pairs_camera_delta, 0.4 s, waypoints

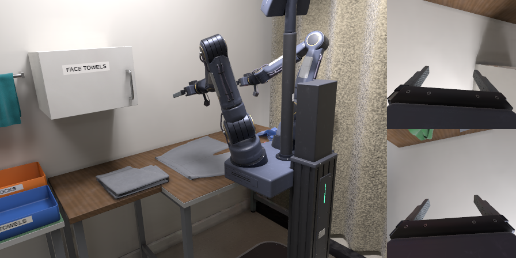R 281 -272 1819, -44 9 89, -88 18 -45, 110. L -55 -191 1605, -66 14 74, -70 24 -67, 110. Base. Camera 665, -6 -96 -28

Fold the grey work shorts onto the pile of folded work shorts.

R: position x=-48 y=+32 z=+42 rotation rx=-5.7 ry=+0.5 rz=-3.6 grip=-40 | L: position x=-31 y=+40 z=+12 rotation rx=-4.9 ry=+3.0 rz=-3.8 grip=-40 | base forward=+0 left=+0 turn_left=+0.0
